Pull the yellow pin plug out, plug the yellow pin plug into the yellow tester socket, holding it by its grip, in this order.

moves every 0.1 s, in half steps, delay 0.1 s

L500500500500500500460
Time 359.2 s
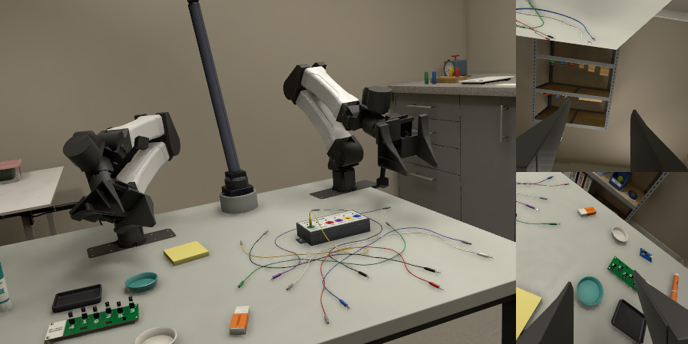C513 R438563451541555427447450432075 L583563497531518407595501532075

L490498498501498502460
L473496494504492505465
L451496488511486511500
L429498482517480514500
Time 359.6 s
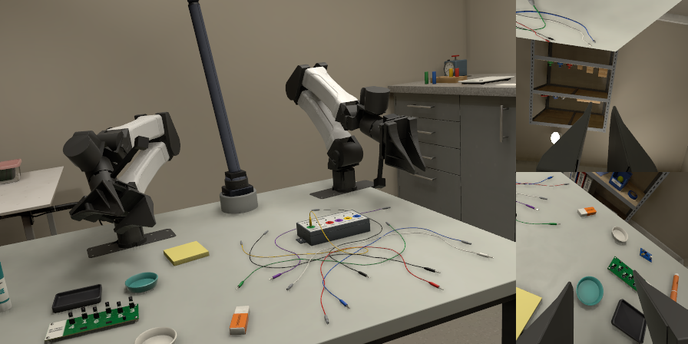C513 R438563451541555427447450432075 L580563497533521408594503534025

L419496478520476516500
L410500477522472517500
L406502477524472516500
L403502476524474516500
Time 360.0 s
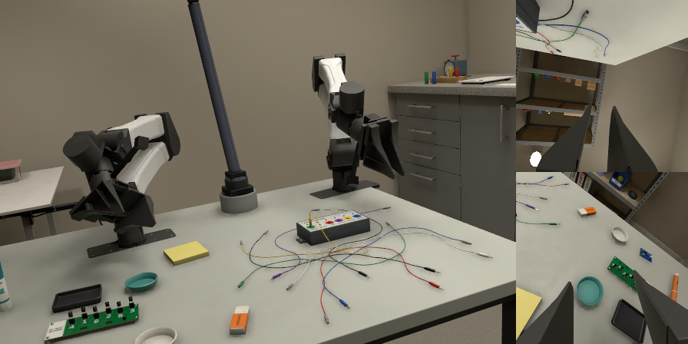C513 R438563451541555427447450432075 L567564493543535417588507548025

L401500477521474515500
L401498477521474515500
L404500478521472515500
L402500479523472514500
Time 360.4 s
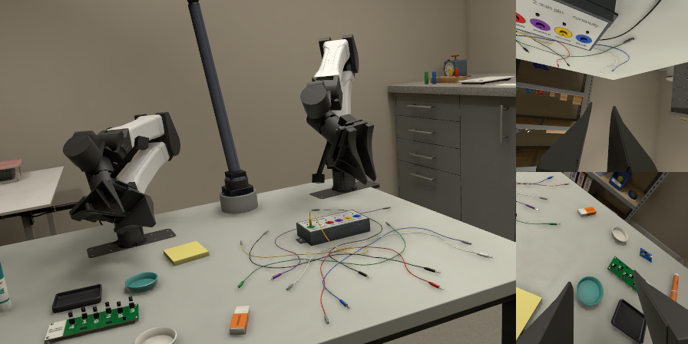C513 R438563451541555427447450432075 L550565489550550429578508561025

L403502481523472514500
L402506483524474516500
L402506483524474516500
L400508484525474518500
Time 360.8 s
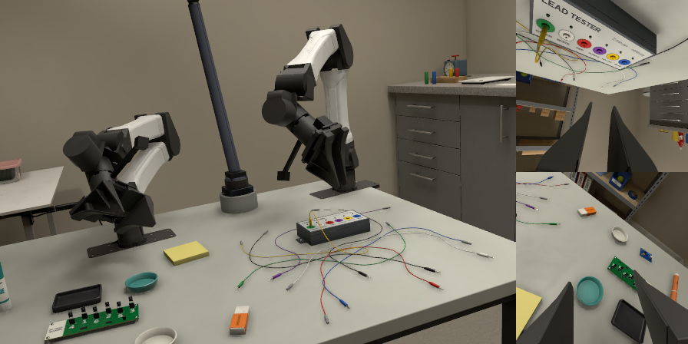C513 R438563451541555427447450432075 L535565485554562443568507573025

L401506486525472518500
L404506489524474516500
L418506491521478513500
L439506494515484511500
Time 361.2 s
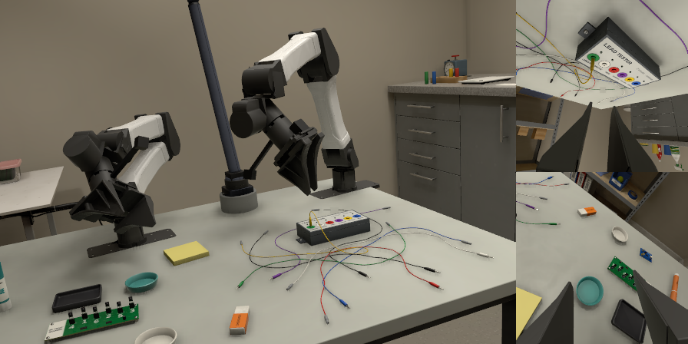C513 R438563451541555427447450432075 L519566482554574460556504583025

L462506497509488507500
L480504498
hold
L493504499503500501500
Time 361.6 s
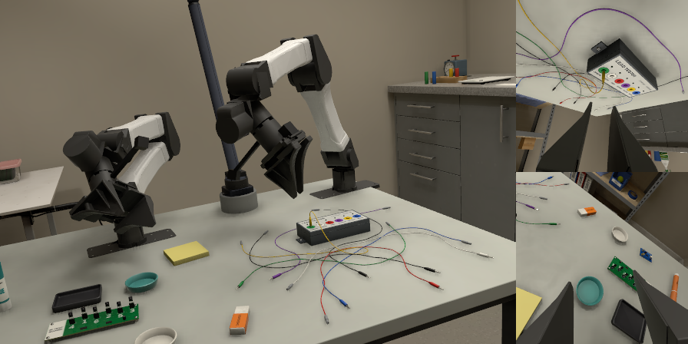C513 R438563451541555427447450432075 L512566481553579469549501587025

hold
hold
L500508500501498502500
L507514497499496503500
L514526496497496503500
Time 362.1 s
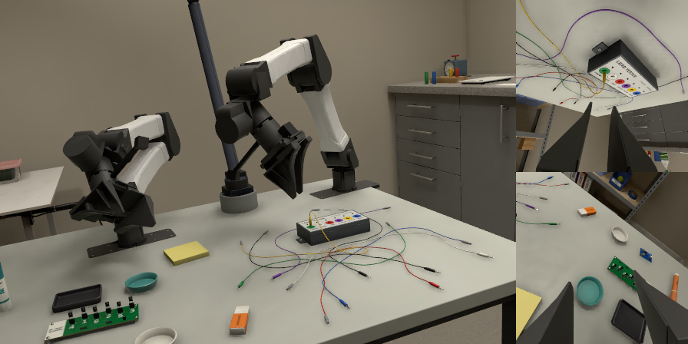C513 R438563451541555427447450432075 L512567481553579469549501587025

L521540498495494504500
L524542496492494506500
L523542492490494507500
L522538491490494507500
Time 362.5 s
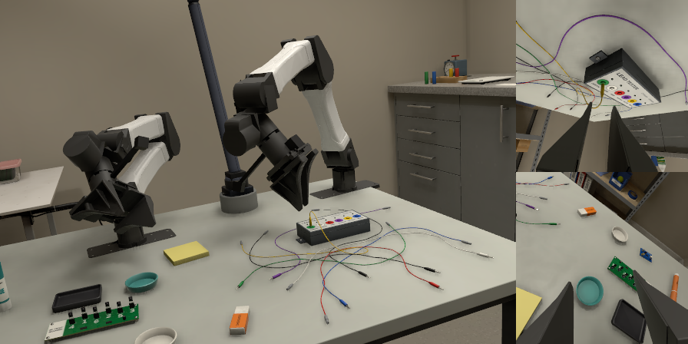C513 R438563451541555427447450432075 L515574480553579469546504589025

L522536491
L520528491495498504500
L515518494
L509508496496500502500
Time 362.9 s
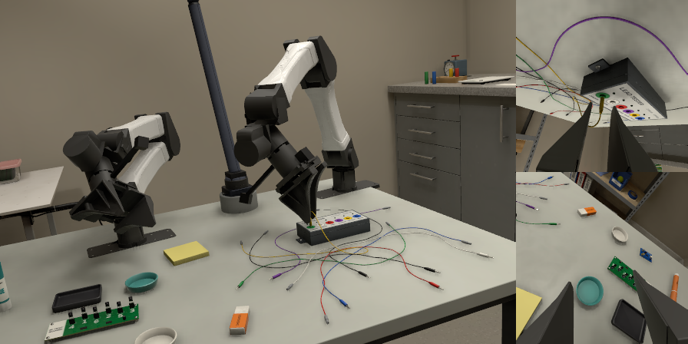C513 R438563451541555427447450432075 L518580478552579468544508590025

hold
L504498498
hold
hold
L504496498498500501475
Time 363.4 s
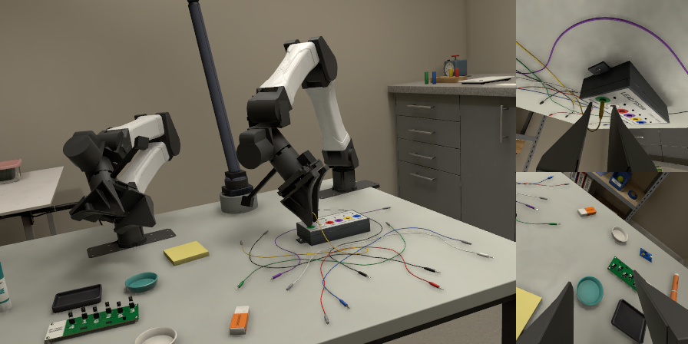C513 R438563451541555427447450432075 L518582478551579467544509590025

hold
L503498501500500500500
L501498502
L499498503
hold
L501498502500500500500
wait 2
L504486498497500499500
L505474496493500499500
L503462492491500499500
L504452490
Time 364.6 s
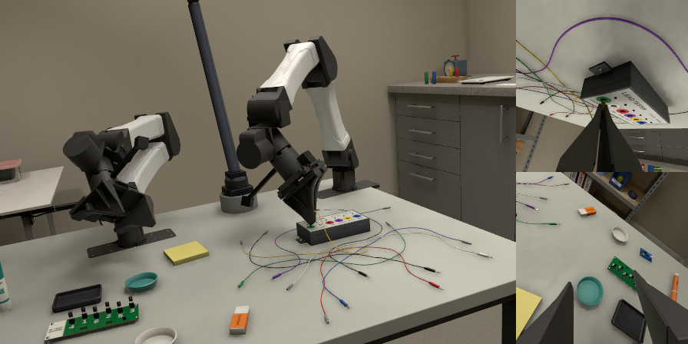C513 R438563451541555427447450432075 L518581478551579467544509589004

L502446490
L501444493
L500452496494500501500
L501468497496500502500
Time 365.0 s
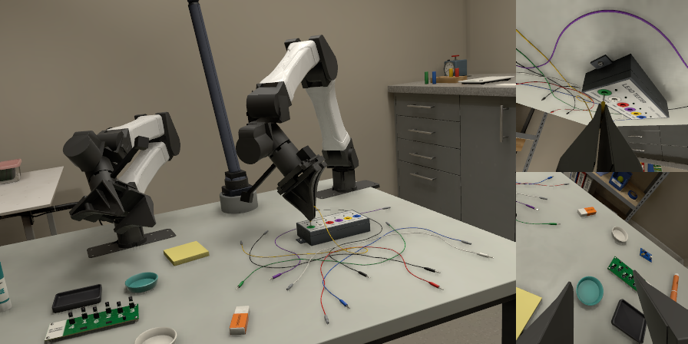C513 R438563451541555427447450432075 L518578478551579466544510589004

L503482501498500501500
hold
hold
hold
